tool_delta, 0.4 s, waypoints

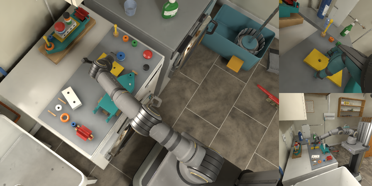R -93 1243 558, -17 98 13, 62 0 78, 44, tips 13 1 105, 13 79 106, 5 37 62. Base. Camera 1264, 4 95 31, 100 -5 0

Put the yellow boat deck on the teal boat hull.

R500500500500499501493t500503500i500493500m500500500 B500500500
